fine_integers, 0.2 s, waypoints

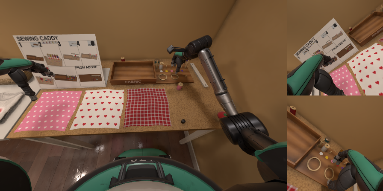R 589 -214 914, 1 0 -100, 100 0 1, 52, tips 14 13 124, 24 80 126, 7 80 125, -10 41 66, -21 39 60. L 380 371 1020, 0 1 -100, -100 0 0, 96, tips 15 12 123, 21 -106 124, 4 -106 125, -13 -107 122, -28 -104 102. Base. Camera 125 -3 1297, 57 -2 -82, -4 -100 0
58889,-21392,91389,22181,22153,97,5249,1443,1267,12448,2404,7994,12574,675,8037,12533,-983,4051,6588,-2093,3871,5987,37980,37097,101958,-22210,22156,66,9600,1504,1201,12308,2110,-10568,12423,402,-10622,12529,-1254,-10689,12155,-2815,-10439,10221,0,0,0

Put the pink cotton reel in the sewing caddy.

55226,-23048,91322,22216,22216,-2,5302,1449,1272,12450,2400,8001,12573,671,8040,12529,-987,4057,6582,-2069,3860,5992,38014,37129,102036,-22242,22147,129,9600,1502,1198,12309,2111,-10566,12424,402,-10619,12530,-1256,-10691,12154,-2815,-10436,10223,6,-47,-10
